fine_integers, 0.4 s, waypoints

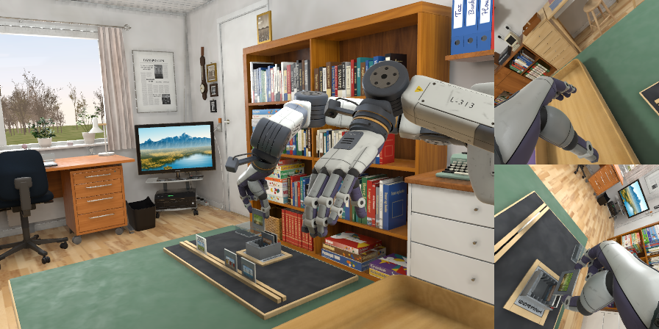R 480 -465 127, -26 -2 -97, 0 -100 2, 30, tips 15 16 124, 15 77 125, 6 44 69, -10 41 61, -22 40 55. L 595 -100 207, 0 0 -100, -100 0 0, 96, tips 15 12 123, 21 -106 124, 4 -106 125, -13 -107 122, -28 -104 102. Camera 1044 306 382, -57 -81 -14, -82 58 -4
47956,-46486,12746,30987,-78,-4033,2978,1518,1551,12450,1527,7689,12515,626,4370,6852,-989,4084,6120,-2171,4009,5532,59495,-10011,20691,22213,-22211,-2,9600,1505,1196,12310,2111,-10563,12425,401,-10617,12531,-1256,-10692,12153,-2815,-10435,10223

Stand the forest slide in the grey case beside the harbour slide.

47213,-45300,11978,31178,-118,-4117,1530,1529,2108,12329,1556,7297,12472,623,4370,6916,-1002,4041,6151,-2143,4009,5528,59527,-9993,20695,22214,-22216,-7,9600,1504,1196,12309,2111,-10563,12425,401,-10617,12531,-1256,-10692,12153,-2815,-10435,10223
